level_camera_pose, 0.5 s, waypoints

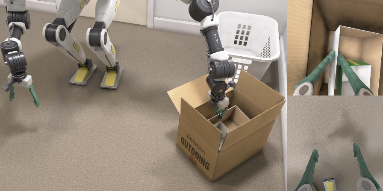R -599 983 1091, -12 99 2, -97 -12 19, 124. L 385 1020 1028, 27 95 17, 50 1 -87, 1. Camera 1176, 0 66 76, 100 0 0
R350746523488599502403488519124 L596755507527595517550501413001

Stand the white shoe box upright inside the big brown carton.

L597767506527595517554500416000
